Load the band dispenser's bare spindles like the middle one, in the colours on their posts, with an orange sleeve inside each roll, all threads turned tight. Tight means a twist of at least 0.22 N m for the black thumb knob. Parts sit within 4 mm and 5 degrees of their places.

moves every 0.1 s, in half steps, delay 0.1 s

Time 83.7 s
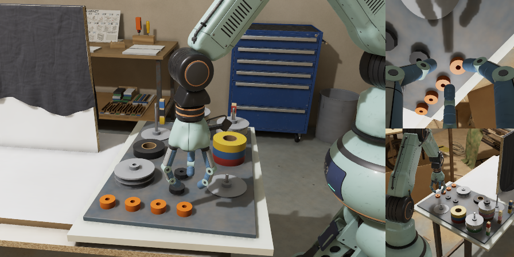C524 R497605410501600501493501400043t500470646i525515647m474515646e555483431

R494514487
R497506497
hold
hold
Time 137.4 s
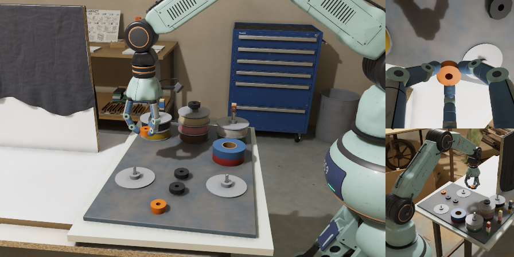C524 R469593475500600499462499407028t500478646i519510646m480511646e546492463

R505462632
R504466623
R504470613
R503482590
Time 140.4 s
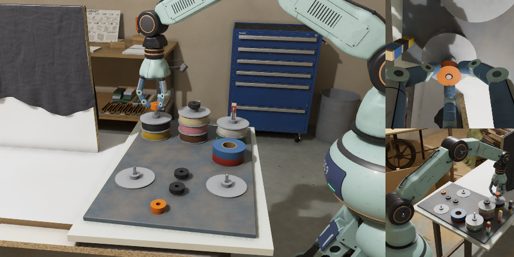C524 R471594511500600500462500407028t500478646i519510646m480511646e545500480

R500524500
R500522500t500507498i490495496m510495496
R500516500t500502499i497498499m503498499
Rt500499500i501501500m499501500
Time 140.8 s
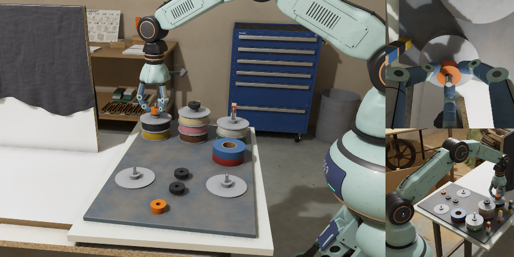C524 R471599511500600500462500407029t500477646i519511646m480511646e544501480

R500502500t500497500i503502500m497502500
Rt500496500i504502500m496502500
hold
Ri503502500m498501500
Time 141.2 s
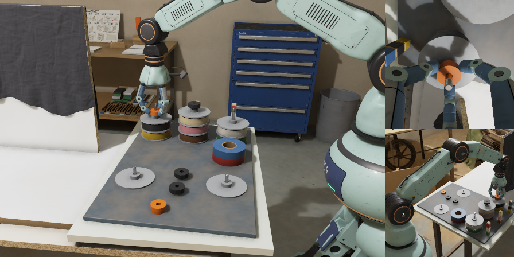C524 R471599511500600500462500407036t500474646i522512646m477513646e544502480

R500498500t500498500i503502500m499501500
R500488500
R502474499t500493500i506504500m495503500
R510454492t500482500i515509500m485509500
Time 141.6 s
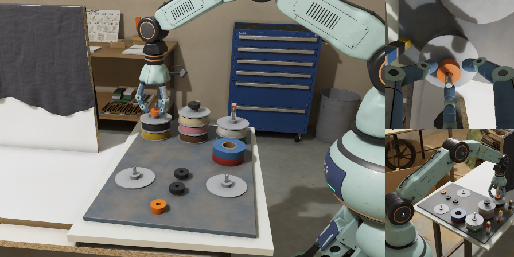C524 R471597511500600500462500407043t500470646i526515647m474515646e545500480

R524438483500502500500t500472500i524514500m475515500
R552442466500504500500t500476500i522513500m478513500
R577458448500506500500
R594478436500506500500
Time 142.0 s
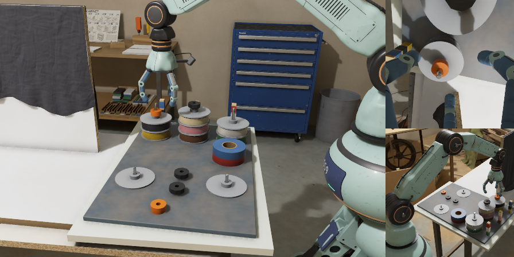C524 R484585502499600500459500409100t500442646i550529647m450529647e554485475

R601492430499508498500
R603500429499508498500
R603502431499508498500
R605502429499508498500
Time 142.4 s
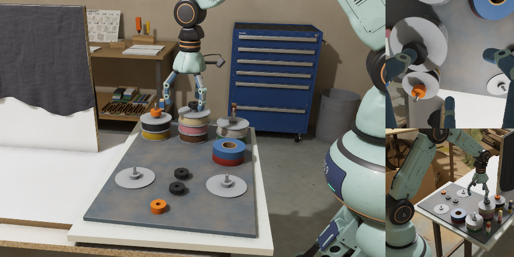C524 R503585488499600500455500411102t500441646i552530647m449530646e570470466

R601504432499506498500
R596520434499506498500
R583538444499506498500
R557556462499504498500
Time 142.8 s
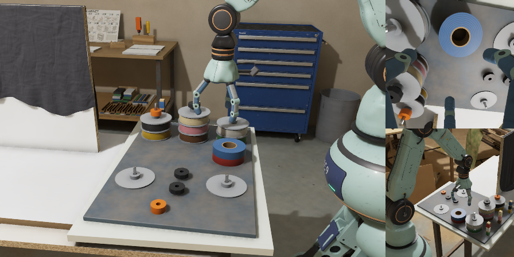C524 R524589474499600501450500413102t500441646i552530647m449530646e581462459

R529566480
R510556492
R502536499
R501516502
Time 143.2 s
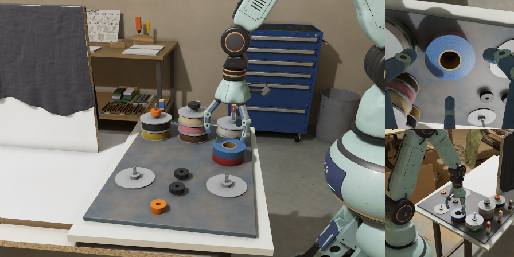C524 R527601472500600500450500414102t500441646i552530647m449530646e575466460

R500504500
hold
hold
R498510501
R498522501t500508500i496498500m505497500
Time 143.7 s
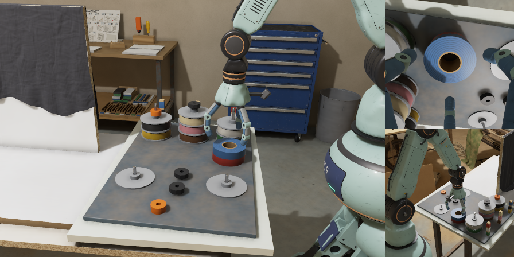C524 R527602472500600500450500414102t500441646i552530647m449530646e574466460

R497536499
R497544499i496498500
R499538498t500501500i496497500m505497500
R500526500i496497500m505497500
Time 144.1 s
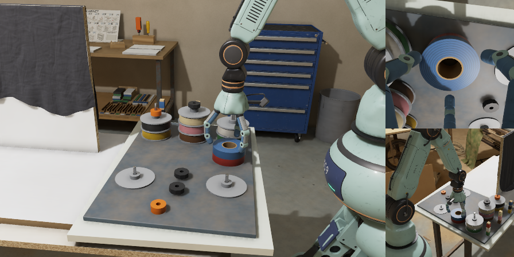C524 R527610472500600500450500414091t500448646i548528647m454527646e567471462

R500514500t500496500i499499500m501499500
Rt500502500i493496500m507496500
Rt500508500i485492499m514492499
Rt500513500i481490498m519489498
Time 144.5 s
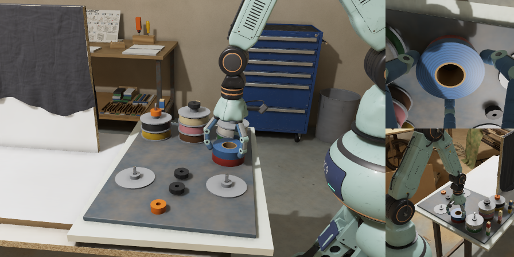C524 R527612472500600500450500414090t500446646i547526647m455526646e566472462

R500498500
R500488500t500512499m518491497
R500472500
R500446500
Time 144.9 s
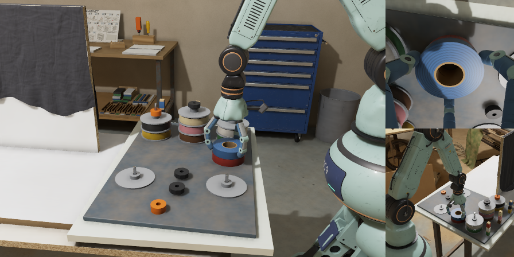C524 R527610472500600500450500414088t500447647i546526647m456525647e568470461

R495424504t500511499
R474414517
R450416534500498500500
R424434551499494498500
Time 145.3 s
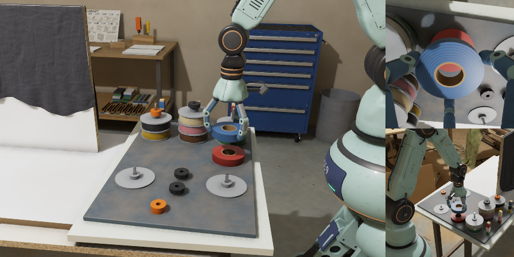C524 R523593474500600500450500413088t500447647i546526647m456525647e578464460

R407450563500492500500
R400464568500492500500
R397468569500492500500
R399472568500494500500
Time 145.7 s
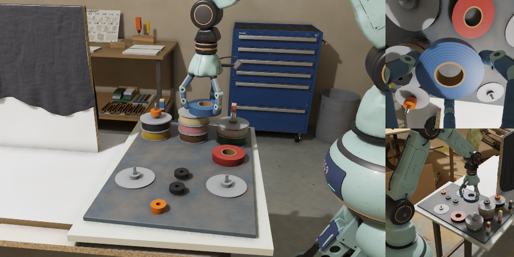C524 R501582490501600500456500410088t500447647i546526647m456525647e568471466

R399472568501494502500
R399476568501492502500
R400482568501492502500
R414506559501494502500
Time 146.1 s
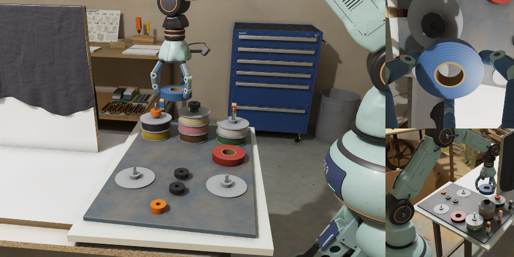C524 R482577503501600499460500408088t500447647i546526647m456525647e555485475

R433530544501496504500
R462554524
R486564509
R496552501501498502500
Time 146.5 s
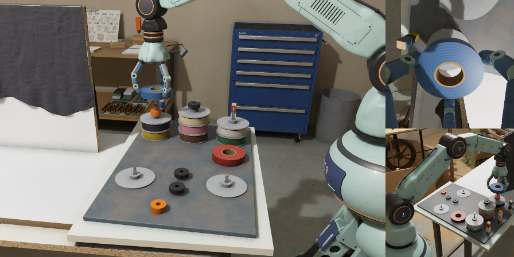C524 R470585511501600500462500407088t500447647i546526647m456525647e546498479

R500534500
R500516500
hold
hold
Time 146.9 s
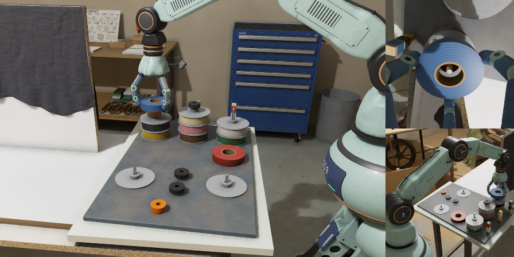C524 R470592511500600500463500407088t500447647i546526647m456525647e545499480

hold
R500502500
R503506501
R503512501m518492498
R500518500
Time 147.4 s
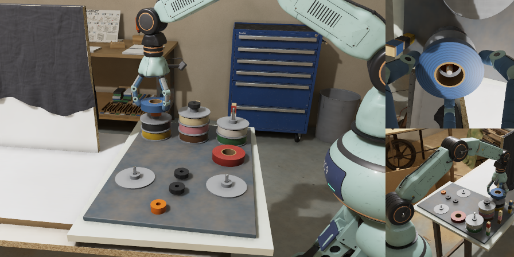C524 R470593511500600500463500407088t500447647i546526647m456525647e545499480

R500524500
R500528500
R500524500
R500518500t500508500i487493499m514494499
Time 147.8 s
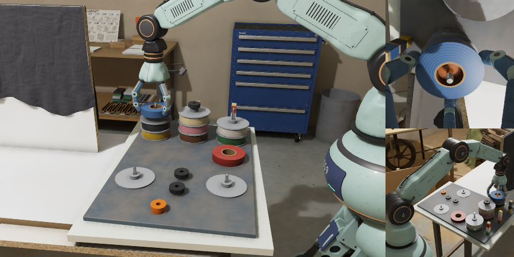C524 R470599511500600500463500407088t500448647i546526647m456525647e544502480

R500510500t500503500i495498500m505498500
R500504500t500499500i501501500m499500500
Rt500497500i503502500m497502500
R500500500t500495500i504502500m496502500
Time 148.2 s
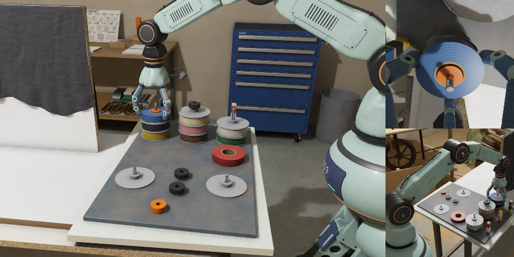C524 R470601511500600500463500407092t500446647i548527647m454526647e544503481

Rt500493500i505503500m493504500
Rt500496500i503502500m495503500
hold
R500498500
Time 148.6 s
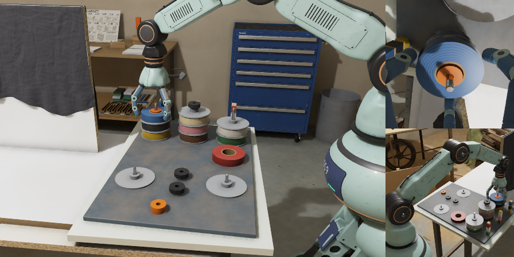C524 R470601511500600500463500407103t500440647i552529647m448529647e544503481

R500488500
R500474500t500509500i495498500m505498500
R499452498t500515500i490495500m510495500
R499436490i490495500m510495500
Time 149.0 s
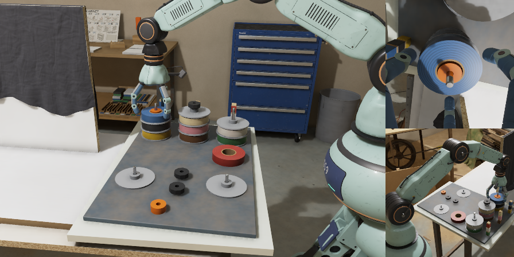C524 R470595511500600500463500407092t500448647i548527647m452528647e545500480

R497442465t500506500i490494500m510494500
R494464439t500503500i490494500m510494500
R491492410t500511500i490494500m510494500
R489516394t500512500i489494500m511494500
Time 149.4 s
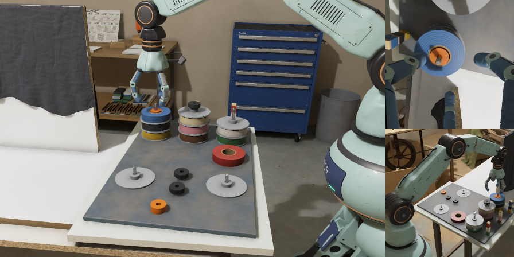C524 R469587499500600500463500407068t500457647i536521647m464521647e547494473

R488530384t500513500i489494500m511494500
R490538383t500506500i495497500m505497500
R490538385t500506498i494496498m506496498
R490540383t500505500i496497500m504497500
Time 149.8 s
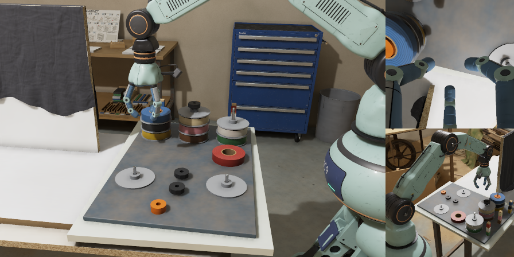C524 R466594473500600500463500407046t500469647i527515647m473516647e544494462

R489538387t500505498i494497498m506496498
R489538387t500509497i489494496m511494496
R489534400t500502499i498499499m503499499
R492532420t500504499i494497498m506497498
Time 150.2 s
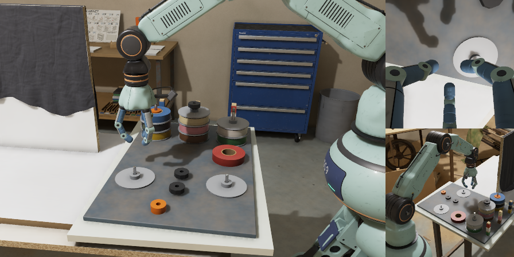C524 R464601452500600500463500407028t500477644i519511644m481511644e541499451

R493526449t500498502i502501502m498501502
R498522475500500500500t500497502i504502502m495503502
R499514492
hold
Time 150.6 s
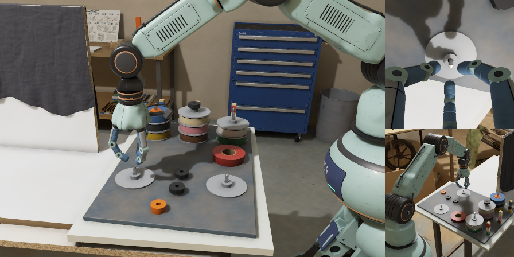C524 R463607442500600500463500407032t500475646i520512646m479512646e539502447

Ri502501501
hold
hold
R500510500
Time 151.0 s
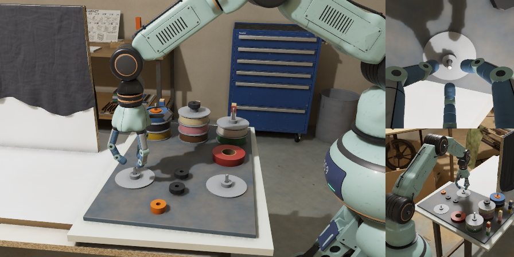C524 R463607442500600500463500407037t500474647i523513647m477513646e539502447

R500520500
R499534503
R499544503t500505500i495497500m503498500
R499540503
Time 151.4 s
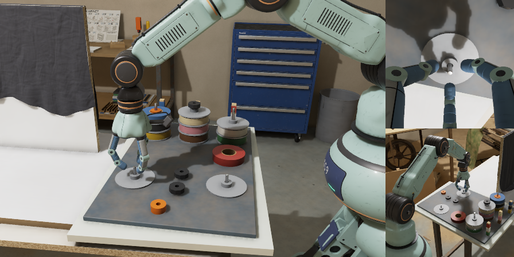C524 R463614443500600500463500407035t500475647i522513647m477513646e537506447

R500524500t500505500m503498500
R500512500t500505500i495497500m503498501
Rt500505500i495497500m503498500
R500500500t500505500i495497500m504498500
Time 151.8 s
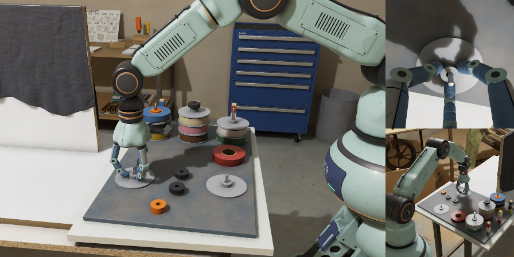C524 R463617443500600500463500407024t500481647i517510647m481511647e536508447

Rt500499500i500500499m505497500
Rt500503498i495497497m504498498
Rt500508496i490494494m509495495
R500498500t500510496i488493495m509495495
R500486500i489494495
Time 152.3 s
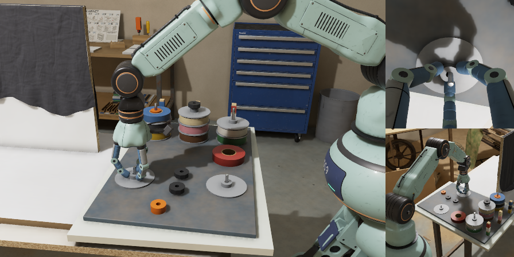C524 R463617443500600500463500407022t500482646i516509646m482510646e536508447

R500468500t500508497
R499440503
R501414508
R504404537i489494495m510494496
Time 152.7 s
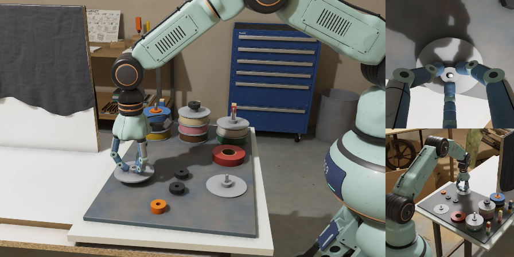C524 R463608443500600500463500407021t500483646i516509647m482510646e539501448

R507410571m509494496
R511428602m510494495
R513446618t500509496i488493494m512493494
R513458625t500510495i487492493m514493493
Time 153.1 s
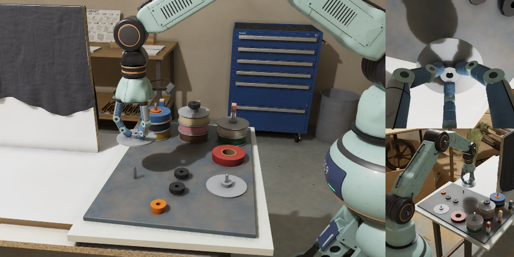C524 R465590460500600500463500407021t500482646i515509646m482510646e545492457

R513460626t500511495
R515462626t500507497i491494496m510495496
R514462628m510494495
R512472623
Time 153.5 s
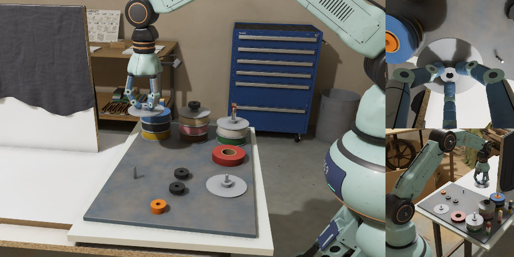C524 R468582487500600500463500407021t500483646i516509647m482510646e548491469

R511486614i490494495
R510514585
R505538553
R502542525
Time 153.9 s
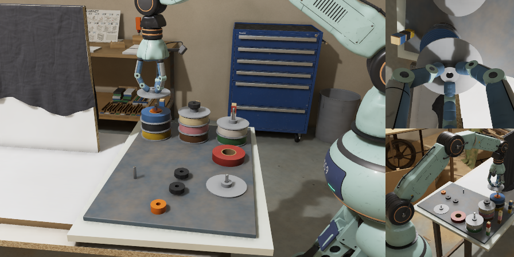C524 R471583510500600500463500407021t500482646i516509647m482510646e548495479

R500532506
R499518498
R499506498
hold
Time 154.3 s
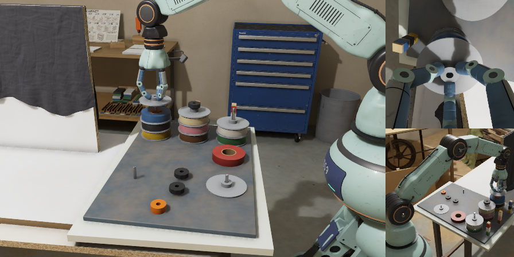C524 R471587511500600500463500407021t500482646i516509647m482510646e547497479

hold
R502502499
R503506501
R503510501
R502512499
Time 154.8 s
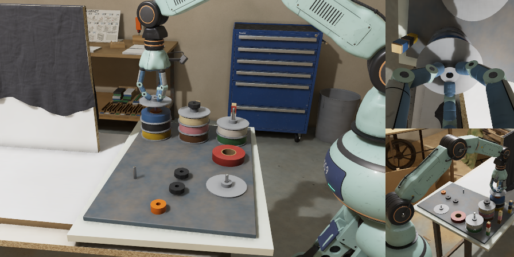C524 R471588511500600500463500407021t500482646i516509647m482510646e547497479

R500510500
R500510500
R500510500
R500510500
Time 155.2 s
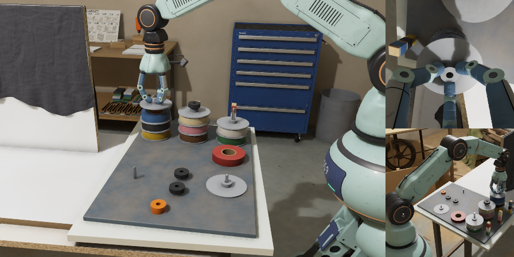C524 R471591511500600500463500407021t500482646i516509647m482510646e546498480

R500510500
R500512500
R500512500
R500510500
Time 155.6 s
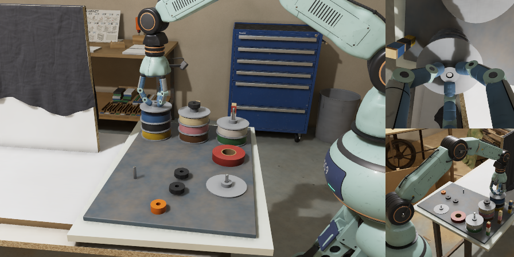C524 R471593511500600500463500407021t500482646i516509647m482510646e546499480

R500508500t500504499i495497498m505497498
R500506500t500499500i499500500m501500500
R500504500t500498500i502501500m498501500
Rt500496500i504502500m497502500
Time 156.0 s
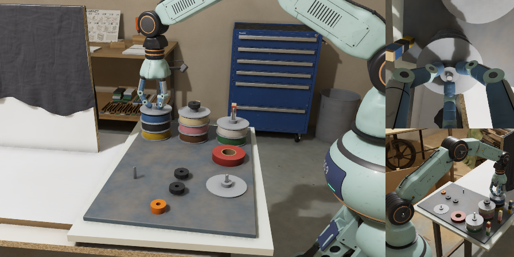C524 R471595511500600500463500407024t500481647i517510647m481511647e545499480

Rt500493499i507504499m494504499
Rm495503500
Rt500496500i504502500m498501500
Ri501501500
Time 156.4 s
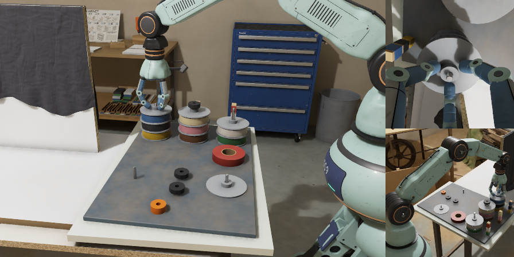C524 R471595511500600500463500407036t500474646i523513646m476514646e545499480

R500492500t500496500i503502500m498501500
R500480500t500497500
R502468487500498500500
R505462465500494500500
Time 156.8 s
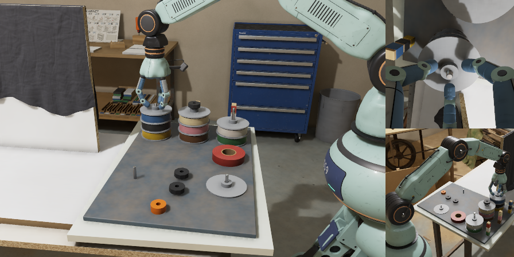C524 R471591510500600500464500407042t500471646i525515646m475514646e547497479

R507472432500490500500
R511496401500484500500
R513514382500480500500
R514522373499480498500
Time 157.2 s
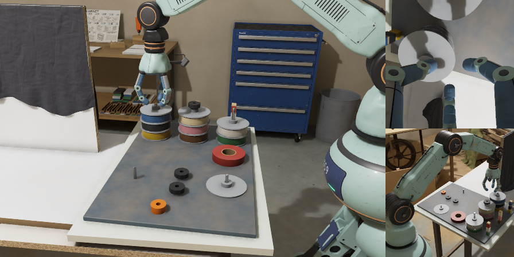C524 R473589491500600501474500403043t500471646i526515646m474515646e549489469

R514524373499480498500
R513526371498478501500
R515526370498478501500
R516526372500480500500
